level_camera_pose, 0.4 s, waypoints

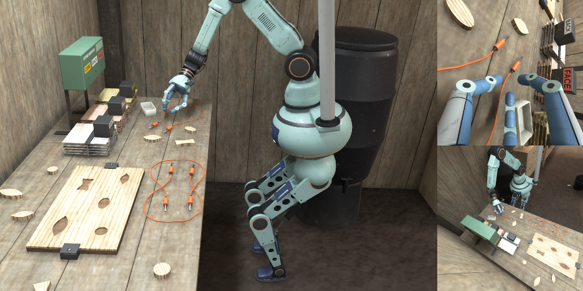R -186 653 1554, -42 65 -63, -90 -37 21, 31, tips 0 -24 146, 20 12 147, -20 11 147. Base. Camera 1529, 2 47 88, 100 -3 0
R453663638458565437410463521031t500500500i500500500m500500500 B500500500

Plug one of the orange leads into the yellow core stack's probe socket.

R453664638458565437410463521021t500505500i496497500m504497500
